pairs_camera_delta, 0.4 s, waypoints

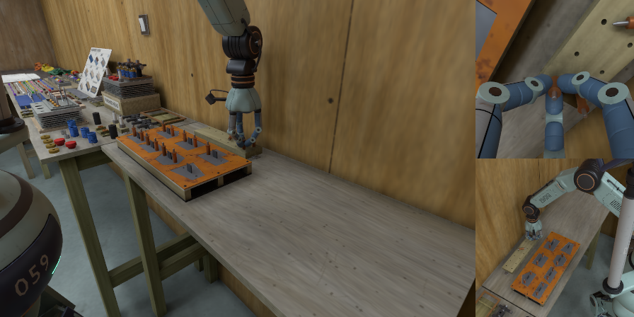R 17 -47 760, 2 91 42, 69 -32 65, 5, tips 0 -11 146, 10 6 146, -8 4 146. Base. Camera 289, -2 -91 -42

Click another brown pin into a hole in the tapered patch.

position x=-21 y=-45 z=-42 grip=+3 thumb thumb_x=+0 thumb_y=+18 thumb_z=-10 index index_x=-21 index_y=-13 index_z=-15 middle middle_x=+22 middle_y=-12 middle_z=-16
